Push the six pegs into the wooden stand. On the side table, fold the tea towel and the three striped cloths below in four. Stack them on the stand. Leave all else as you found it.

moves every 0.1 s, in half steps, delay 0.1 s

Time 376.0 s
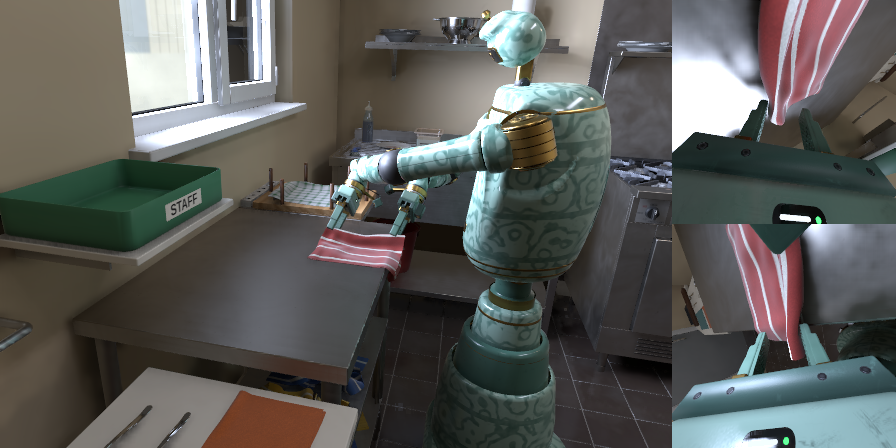C520 R544627575456573448519564574045e599599667 L500628586456573448481436425045e540568546

hold
hold
hold
hold
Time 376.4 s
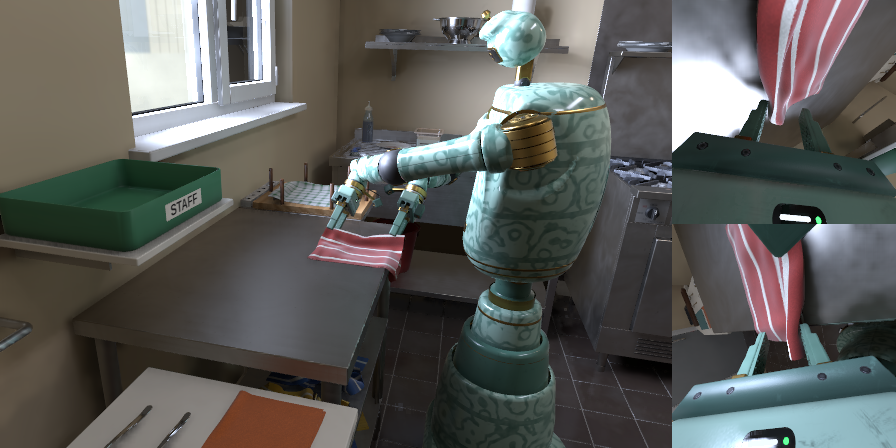C520 R544627575456573448519564574045e599599667 L500628586456573448481436425045e540568546

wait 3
R506486511504500498505 L505486513503500500505
R509474522510498498511 L509472522507500498511
R511466532516496501500 L512464525516496498500
R509464534521492501500 L512462517525492499500
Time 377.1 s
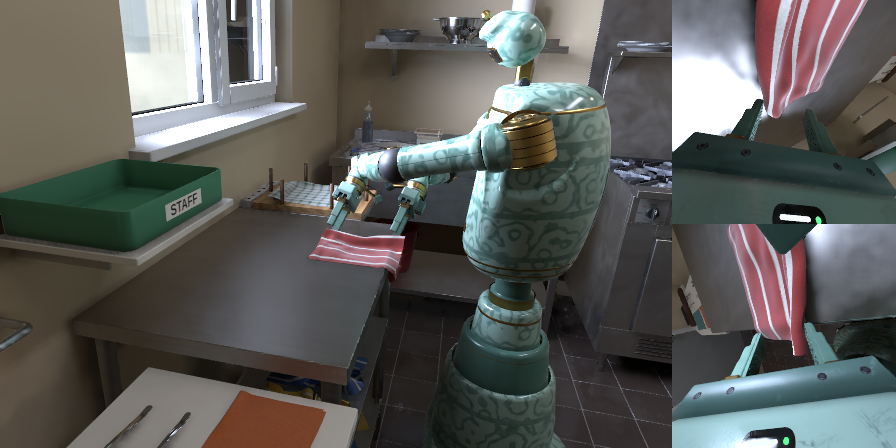C520 R545624577457575450519562576056e598597669 L501625588457575450481438424056e540567547

R506468528524490501500 L509464503530490501500
R502474521526488502500 L505468489530486504500
R500478517527486504500 L505472480531484505500
R500482517527484504503 L504476476533484504503
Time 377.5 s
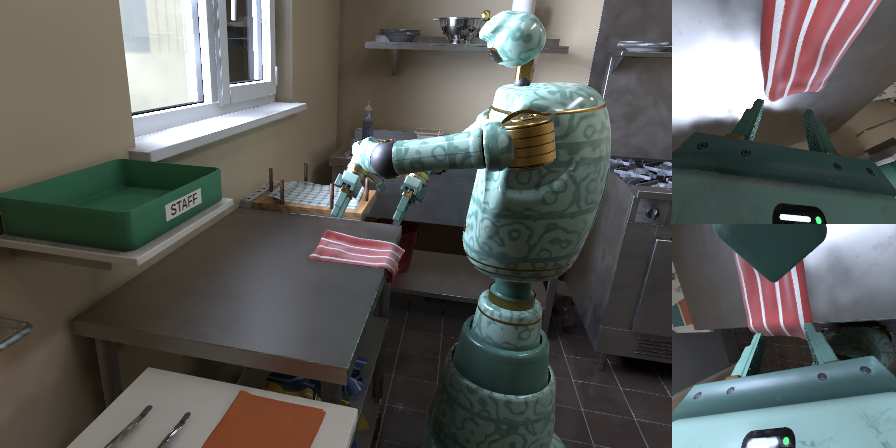C520 R546617584459582460513548587056e592590672 L503618590459584463488455412056e533562539

R498484517527484504500 L504480473531484502500
R496486516527486504500 L504482473531486502504
R495490514526488502500 L504484473531486502500
R495492514526486502500 L505488474530484504500
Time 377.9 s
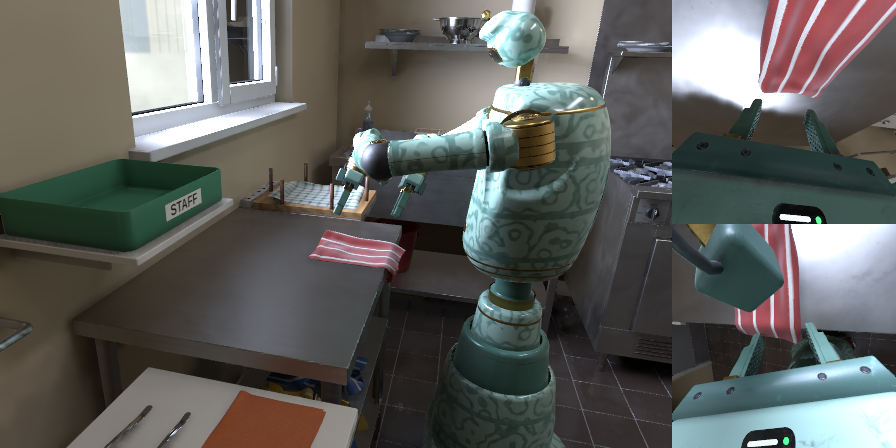C520 R546614587460588473501530595059e584583670 L504613585460589480499478403060e527560523

R495494517526484505500 L507492479530484504500
R496496518526484508500 L505496483528484505500
R495498517524482509500 L507500484524484507500
R491500519524480512500 L507500484523484508500
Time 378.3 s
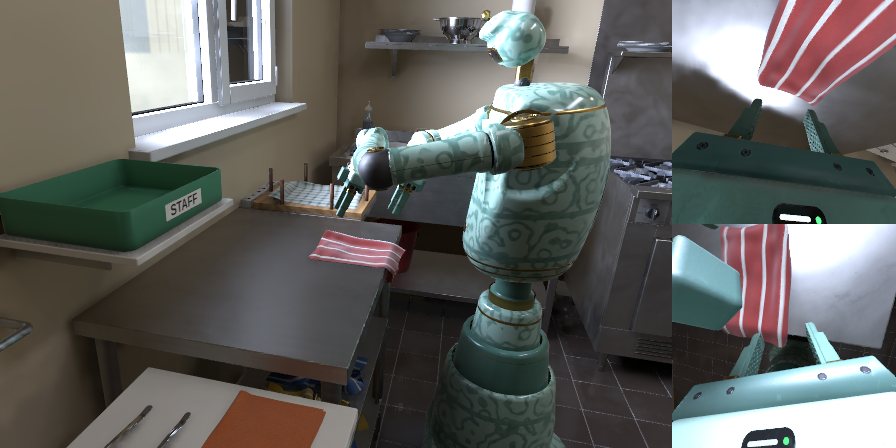C520 R544613591459590485489511599059e578578669 L505611580459591496511501401060e525562510

R489500520523480514500 L507500484521484509500
R491500521523478514500 L507500484521482509500
R488500521524478515500 L510502484521482509500e508524466
R488502521523478516500 L510502484521482509500
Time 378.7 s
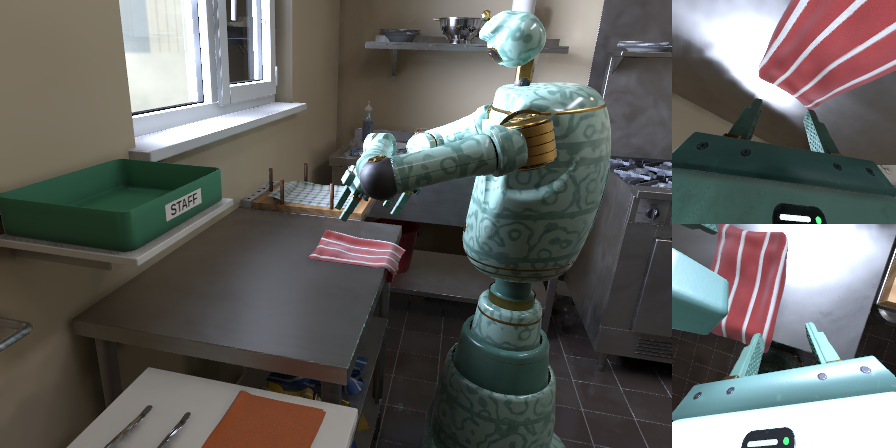C520 R542613595452588494473492596059e577576669 L506611577452588506523519404060e526565501

R488502519522478515500 L508502486521484509500
R488502519523480514500 L510502487521484509500
R486502517523480514500 L510502487520482511500
R488502516523478514500 L510502487520482511500
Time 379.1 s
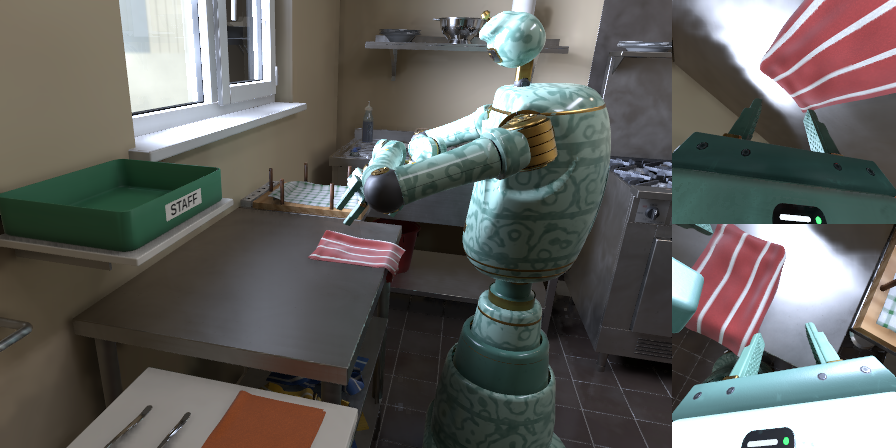C520 R539613600443582500460472587059e578576671 L508611573445582514533536413060e528570494

R488500513524478515500 L511504491521484509500
R487500510523478516500 L513502493523484511500
R487502507523480514500 L513502493523484511500
R487502507524480515500 L513504495523484508500
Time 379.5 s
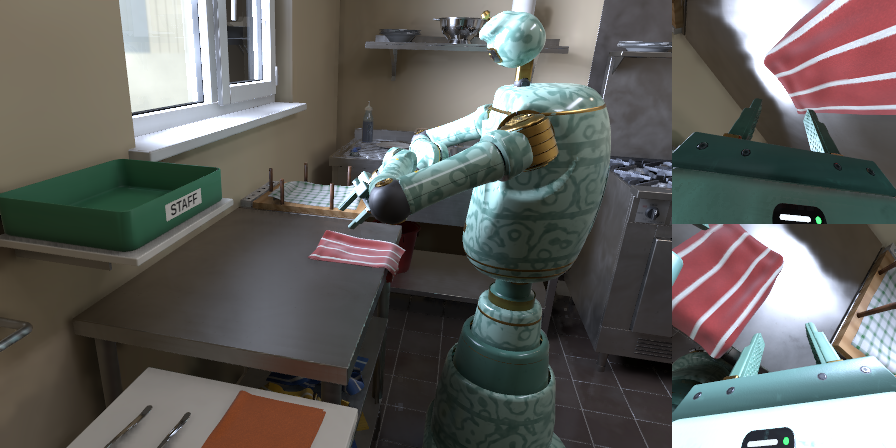C520 R536614603434575504450453573059e579576672 L510612571437575519540553425060e531574490

R487502505524480515500 L513504498523486508500
R489502503526482514500e490494493 L513504498524488509500
R490502502526484514500e488494492 L516506498526488508500
R490502502527484515500e491496492 L516508498526488508500
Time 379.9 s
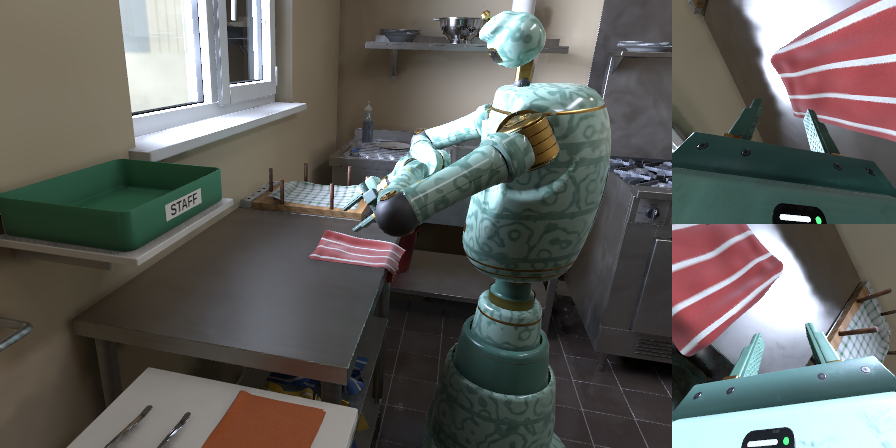C520 R533614604426567508447435554059e578575672 L513613571430567525544568441060e534580486

R490502504527484515500 L516508498526488508500
R492504503527484515500 L516508498527490509500
R492504500527482512500 L516508501526490511500
R490504499526482514500 L516510501524488509500
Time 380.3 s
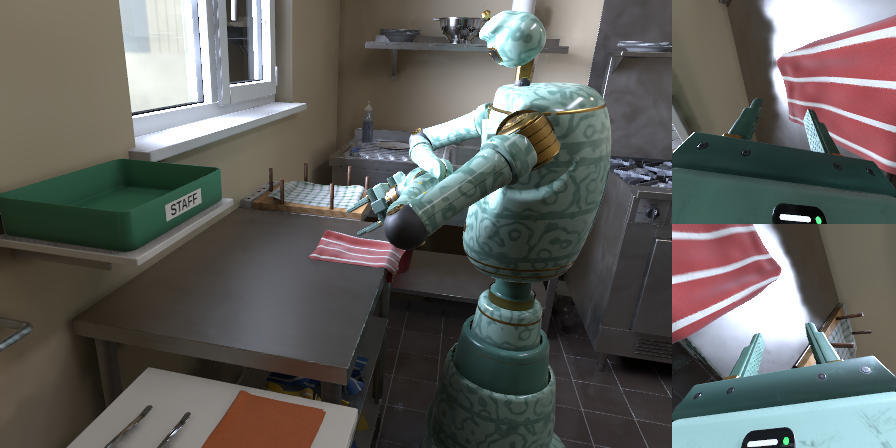C520 R531615605419558511449422536059e577574670 L516614570425559530544579457060e539586483

R492504500523484514500 L516510501523488508500
R494504500520488511500 L513508501520492505500
R497502500517490508500 L510506501516494504500
R499502499513492507500 L508504500511494505500
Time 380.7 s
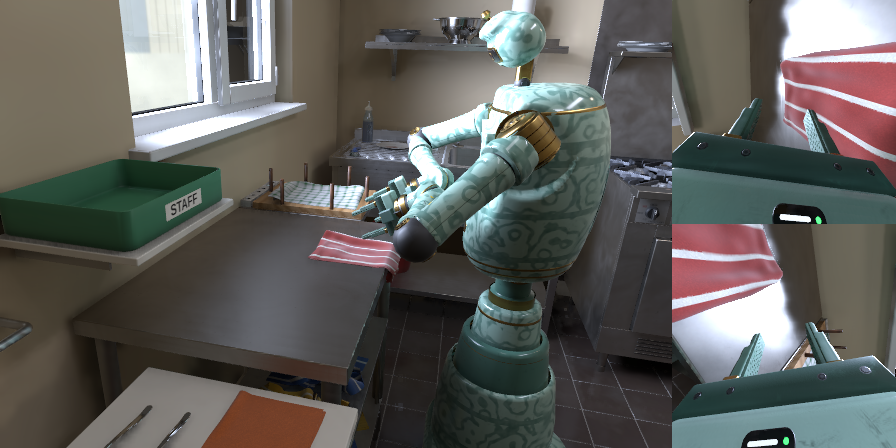C520 R529616604412547510454412512059e575573669 L519616571419547534542588478060e544592482

hold
R500500500
L500500500
hold
hold
